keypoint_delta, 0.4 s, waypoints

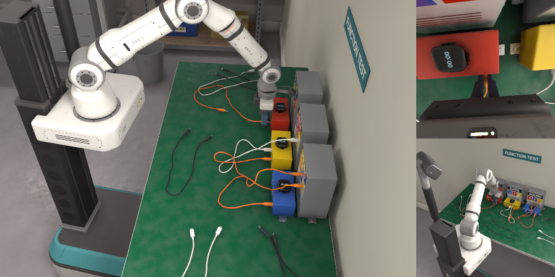R 210 1061 1249, 0 100 0, -9 0 -100, 9. Base. Camera 1090, 0 68 73, 100 0 0

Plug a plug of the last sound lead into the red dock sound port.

R505499500502501491503501508 B500500500
